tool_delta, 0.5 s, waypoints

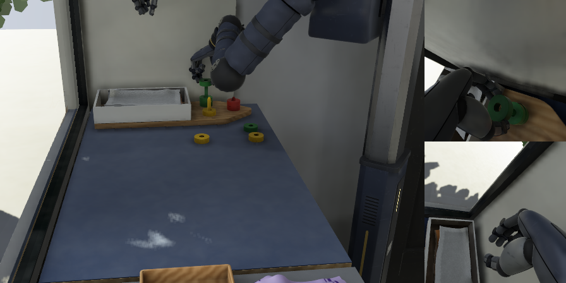R -202 251 1588, 0 100 0, -90 0 44, 20, tips 15 29 124, 21 64 125, 4 65 125, -13 65 121, -28 66 109. L -19 495 1669, 1 100 0, 83 -1 -55, 41, tips 15 -17 125, 24 -72 126, 6 -73 125, -9 -41 65, -22 -40 59. Base. Camera 1544, 0 40 92, 100 -1 0

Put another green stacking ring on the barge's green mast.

R500500500500500500499t500500500i500500500m500500500r500500500l500500500 L500500513500500500498t500498500i500502500m500500500r500500499l500500500 B500500500
